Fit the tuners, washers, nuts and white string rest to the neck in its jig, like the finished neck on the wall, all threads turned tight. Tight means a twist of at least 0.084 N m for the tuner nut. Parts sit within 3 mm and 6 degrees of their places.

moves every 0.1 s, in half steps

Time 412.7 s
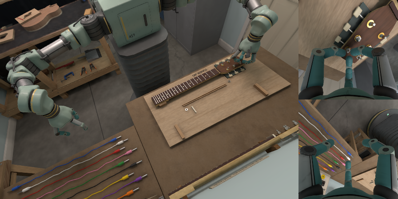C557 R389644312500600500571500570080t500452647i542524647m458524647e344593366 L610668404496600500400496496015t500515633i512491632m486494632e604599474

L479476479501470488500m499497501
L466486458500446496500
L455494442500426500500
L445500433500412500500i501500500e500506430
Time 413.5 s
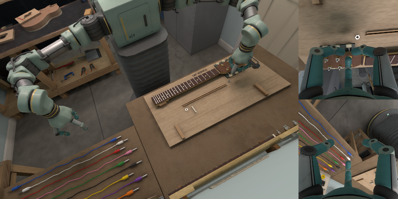C557 R389644312500600500571500570080t500452647i542524647m458524647e344593366 L595666385500600500439500421018t500517633i515491632m485492633e603601457

L455514446500420500500
L470528464500444500500
L485534483
L496528498
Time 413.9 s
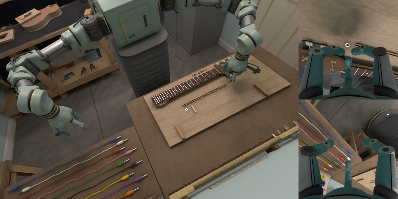C557 R389644312500600500571500570080t500452647i542524647m458524647e344593366 L590671379500600501466501406018t500517633i515491632m485492633e601606448

L500514504498498500500
hold
hold
hold
hold
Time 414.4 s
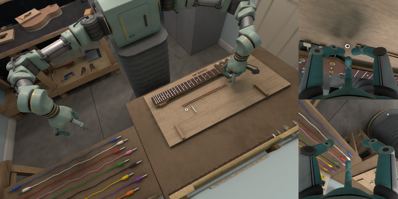C557 R389644312500600500571500570080t500452647i542524647m458524647e344593366 L590672379500600500466500406018t500517633i515491632m485492633e601607449

hold
L504512502500506500500
L506526502500512500500
L506540502
L502542502
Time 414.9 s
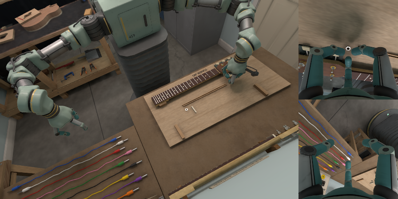C557 R389644312500600500571500570080t500452647i542524647m458524647e344593366 L591676379500600500462500408018t500517633i515491632m485492633e601609448

L500538502
L500528502
L500516502
Lt500496500i497502500m504502500
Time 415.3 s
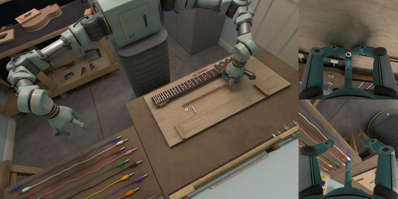C557 R389644312500600500571500570080t500452647i542524647m458524647e344593366 L591681379500600500461500408018t500517633i515491632m486492633e600611448

Lt500495500i496503500
Lm504502500
L502502502t500496500i496503500m504503500
Lt500500499i499500500m501501500
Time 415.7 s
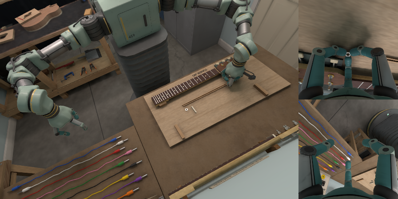C557 R389644312500600500571500570080t500452647i542524647m458524647e344593366 L591681379500600500461500408011t500513633i512493633m488493633e600611448

Lt500499499i498502498m503502498
Li498501498m502501498
Lt500499500i499500500m501500500
Lt500500501i501499501m499499501
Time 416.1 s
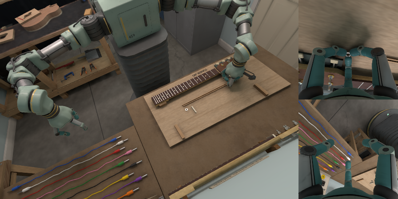C557 R389644312500600500571500570080t500452647i542524647m458524647e344593366 L591681379500600500461500408010t500513632i511493632m488493632e600611448

Lt500502501i503499501m498499501
Lt500504501i504498501m496498501
hold
Lt500504501
Li503498501m497498501
Lt500497501i498502501m503501501
Lt500496501i497502501m504502501
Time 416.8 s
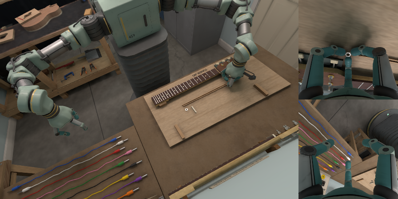C557 R389644312500600500571500570080t500452647i542524647m458524647e344593366 L591681379500600500461500408016t500515632i513492632m486492632e600611448

Lt500495500
Lt500495500i495503500m505503500
Lt500499499i498501499m502501499
Lt500499498i497502497m503502497
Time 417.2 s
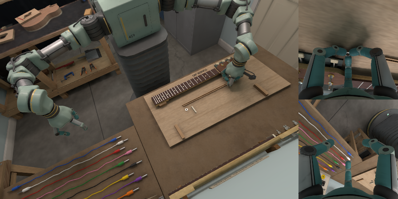C557 R389644312500600500571500570080t500452647i542524647m458524647e344593366 L591681379500600500461500408010t500511633i512493634m488493634e600611448

hold
Lm503501498
Li498501499
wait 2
L500494504
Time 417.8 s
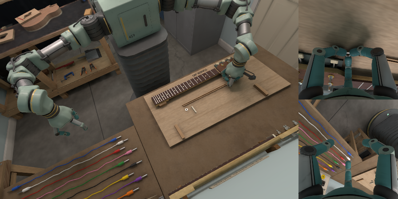C557 R389644312500600500571500570080t500452647i542524647m458524647e344593366 L591681379500600500461500408010t500512632i511493632m489494632e600611448

L500484504
L500460504
L500438502500496500500
L500434504500472500500
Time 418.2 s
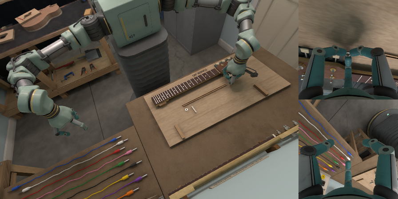C557 R389644312500600500571500570080t500452647i542524647m458524647e344593366 L591675379500600500462500407010t500512632i512493632m489493632e601609449

L500444506500442500500
L499460512500418500500
L499470518500408500500
L497478524500404500500
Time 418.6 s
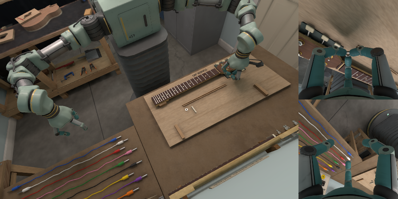C557 R389644312500600500571500570080t500452647i542524647m458524647e344593366 L591668381500600500508500400010t500512632i512493632m489493632e601607450

L497482526500404500500
L495486528500402500500
L494488530500404500500
L496490532500402500500
